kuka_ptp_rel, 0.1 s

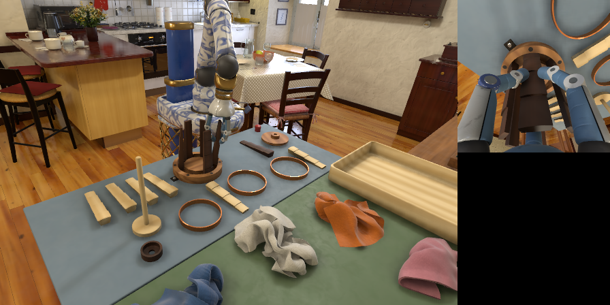R joints 23 21 -7 106 -4 51 37, 439 -236 131, -1 -11 -99, 44 -89 9, 16, tips 0 -17 146, 15 6 148, -13 7 147. Torso joints 483. Base. Camera 1162 -840 598, -65 59 -49, 66 75 4

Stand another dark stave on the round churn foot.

PTP_REL {A1 1.03, A2 0.06, A3 0.29, A4 0.01, A5 1.16, A6 -0.01, A7 -1.48}
GRIP(1.1)
